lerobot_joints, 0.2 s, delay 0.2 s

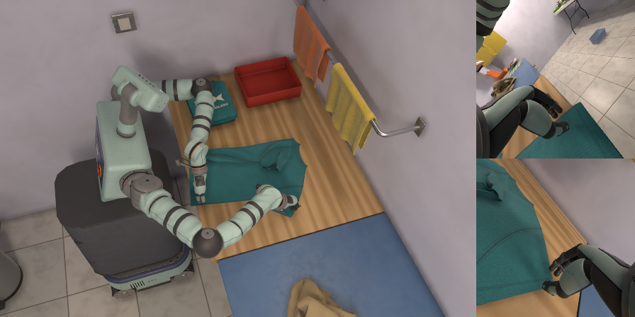R joints 93 88 -83 102 -122 53 -150, 616 -345 830, 0 0 -100, 100 6 0, 19, tips 12 23 104, 18 55 106, 3 55 105. L joints 110 17 -80 109 90 -57 40, 310 -194 830, 1 0 -100, 11 99 0, 17, tips 13 -24 105, 18 -55 106, 4 -54 105. Torso joints 119. Base. Camera 212 -1024 2265, 17 55 -82, 96 -30 0
{"right_j1.pos": 93.1, "right_j2.pos": 88.1, "right_j3.pos": -83.2, "right_j4.pos": 102.4, "right_j5.pos": -121.8, "right_j6.pos": 52.9, "right_j7.pos": -150.2, "right_grip.pos": 24, "right_thumb_x.pos": 12.4, "right_thumb_y.pos": 23.4, "right_thumb_z.pos": 104.4, "right_index_x.pos": 17.8, "right_index_y.pos": 55.4, "right_index_z.pos": 105.6, "right_middle_x.pos": 3.4, "right_middle_y.pos": 55.5, "right_middle_z.pos": 105.3, "left_j1.pos": 110.5, "left_j2.pos": 17.1, "left_j3.pos": -80.0, "left_j4.pos": 109.0, "left_j5.pos": 89.9, "left_j6.pos": -57.2, "left_j7.pos": 40.1, "left_grip.pos": 22, "left_thumb_x.pos": 13.2, "left_thumb_y.pos": -24.3, "left_thumb_z.pos": 104.5, "left_index_x.pos": 17.6, "left_index_y.pos": -54.6, "left_index_z.pos": 105.5, "left_middle_x.pos": 3.8, "left_middle_y.pos": -54.0, "left_middle_z.pos": 105.4, "t1.pos": 119.0, "forward.pos": 0.0, "left.pos": 0.0, "turn_left.pos": 0.0}

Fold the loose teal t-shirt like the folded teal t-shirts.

{"right_j1.pos": 91.7, "right_j2.pos": 87.5, "right_j3.pos": -83.4, "right_j4.pos": 102.3, "right_j5.pos": -123.3, "right_j6.pos": 51.5, "right_j7.pos": -148.3, "right_grip.pos": 24, "right_thumb_x.pos": 12.5, "right_thumb_y.pos": 24.0, "right_thumb_z.pos": 104.5, "right_index_x.pos": 17.7, "right_index_y.pos": 55.4, "right_index_z.pos": 105.6, "right_middle_x.pos": 3.4, "right_middle_y.pos": 55.5, "right_middle_z.pos": 105.3, "left_j1.pos": 109.0, "left_j2.pos": 16.6, "left_j3.pos": -81.0, "left_j4.pos": 108.7, "left_j5.pos": 87.7, "left_j6.pos": -56.6, "left_j7.pos": 40.1, "left_grip.pos": 21, "left_thumb_x.pos": 13.0, "left_thumb_y.pos": -24.1, "left_thumb_z.pos": 104.5, "left_index_x.pos": 17.6, "left_index_y.pos": -54.5, "left_index_z.pos": 105.2, "left_middle_x.pos": 3.8, "left_middle_y.pos": -54.4, "left_middle_z.pos": 105.5, "t1.pos": 119.0, "forward.pos": 0.0, "left.pos": 0.0, "turn_left.pos": 0.0}
